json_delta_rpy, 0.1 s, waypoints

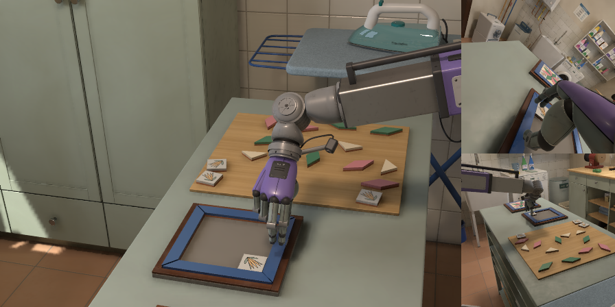R 631 248 62, 2 14 -99, -10 99 14, 55, tips 15 12 122, 24 83 123, 7 83 123, -8 32 78, -18 32 70. Base. Camera 285 1260 814, 35 -80 -48, -92 -38 -4

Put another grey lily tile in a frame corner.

{"arm": {"position": {"x": -39.2, "y": -75.3, "z": -0.3}, "rotation": {"roll": -2.7, "pitch": 0.5, "yaw": -2.0}, "thumb": {"thumb_x": 0.2, "thumb_y": -0.1, "thumb_z": -0.3}, "index": {"index_x": 0.0, "index_y": 0.2, "index_z": 0.0}, "middle": {"middle_x": 0.0, "middle_y": 0.2, "middle_z": 0.0}, "ring": {"ring_x": 0.0, "ring_y": -0.1, "ring_z": -0.4}, "little": {"little_x": 0.3, "little_y": 0.0, "little_z": 0.9}}, "base": {"forward": 0.1, "left": 0.5, "turn_left": 0.0}}
